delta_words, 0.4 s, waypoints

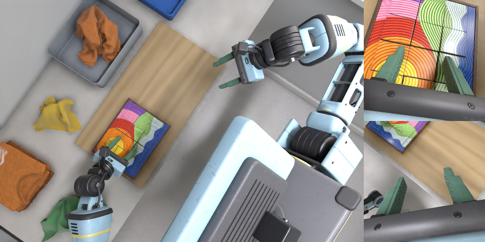R 123 747 190, -68 71 -18, -26 0 97, 60. L -206 939 -29, 39 70 60, 83 1 -55, 60. Base. Camera 993, 1 100 6, 100 -1 0

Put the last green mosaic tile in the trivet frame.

R right 0 L left 45 up 81 near 127 ccw 22 B500500500
